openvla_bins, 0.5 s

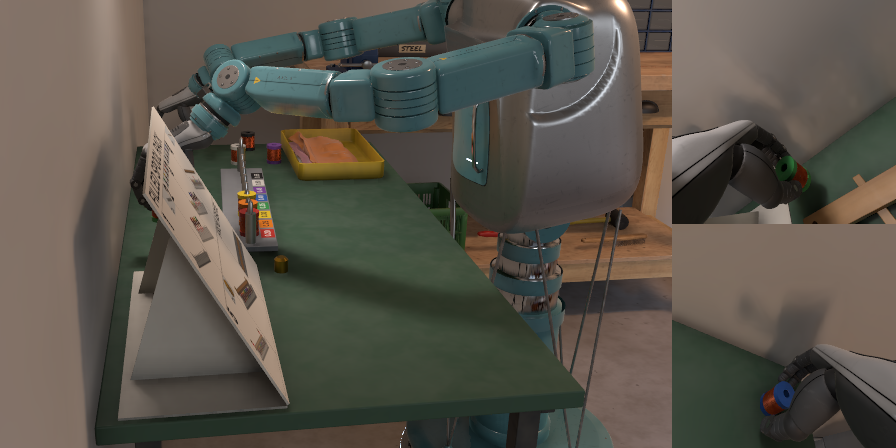R -379 -191 1980, -10 93 35, -95 -19 24, 51, tips 15 14 124, 21 79 126, 4 80 125. L -280 -39 1381, -13 94 31, 95 2 32, 27, tips 15 -28 124, 21 -72 126, 4 -68 125. Base. Camera 535, 3 -94 -34

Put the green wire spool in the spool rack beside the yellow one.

128 128 128 128 128 128 135 128 128 128 128 128 128 128 128 128 164 94 189 128 151 137 30 128 126 128 128 130 127 128 130 127 128 128 128
